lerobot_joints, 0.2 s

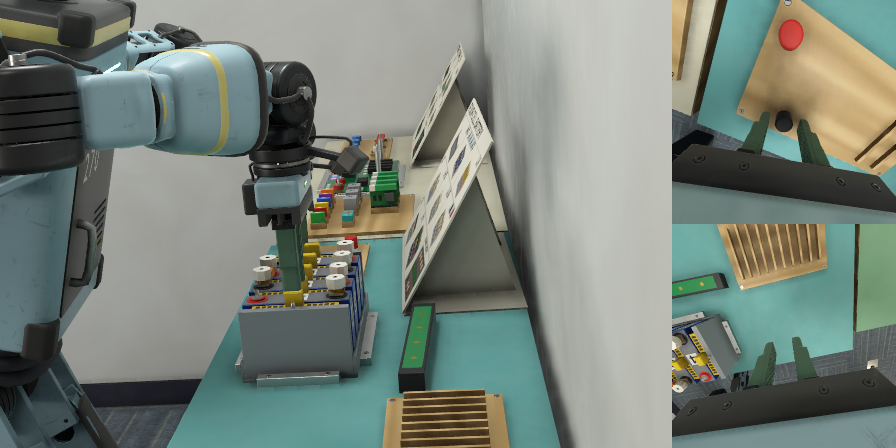R joints 124 70 -110 124 93 -85 -121, 376 -330 207, 0 -2 -100, -10 -99 2, 24. L joints 101 76 -116 115 -104 63 -128, 355 406 33, 0 -1 -100, 16 -99 1, 39. Torso joints 485. Base. Camera 440 -1474 572, -1 97 -26, 100 -1 -9
{"right_j1.pos": 124.0, "right_j2.pos": 69.6, "right_j3.pos": -110.1, "right_j4.pos": 124.3, "right_j5.pos": 93.3, "right_j6.pos": -85.2, "right_j7.pos": -120.7, "right_grip.pos": 22, "left_j1.pos": 101.1, "left_j2.pos": 76.1, "left_j3.pos": -116.3, "left_j4.pos": 114.8, "left_j5.pos": -104.4, "left_j6.pos": 63.1, "left_j7.pos": -128.5, "left_grip.pos": 35, "t1.pos": 485.3, "forward.pos": 0.0, "left.pos": 0.0, "turn_left.pos": 0.0}

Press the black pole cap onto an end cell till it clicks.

{"right_j1.pos": 124.0, "right_j2.pos": 69.6, "right_j3.pos": -110.1, "right_j4.pos": 124.3, "right_j5.pos": 93.4, "right_j6.pos": -85.2, "right_j7.pos": -120.7, "right_grip.pos": 22, "left_j1.pos": 100.5, "left_j2.pos": 75.7, "left_j3.pos": -116.5, "left_j4.pos": 114.6, "left_j5.pos": -105.2, "left_j6.pos": 62.4, "left_j7.pos": -128.3, "left_grip.pos": 35, "t1.pos": 485.4, "forward.pos": 0.0, "left.pos": 0.0, "turn_left.pos": 0.0}
